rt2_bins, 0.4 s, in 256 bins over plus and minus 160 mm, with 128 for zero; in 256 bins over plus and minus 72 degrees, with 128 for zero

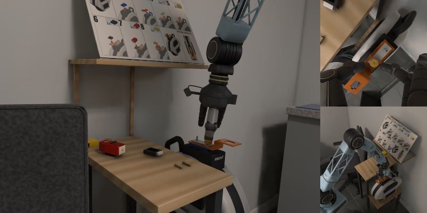R 652 -165 845, 12 1 -99, 44 -90 4, 34, tips 0 -32 156, 30 120 161, 0 26 160, -30 125 157. Base. Camera 307 559 1059, 60 -79 -15, -79 -61 3

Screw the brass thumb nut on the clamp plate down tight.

0 128 128 128 128 128 128 206 128 131 128 128 129 128 128 128 128 128 128 128 128 128 128
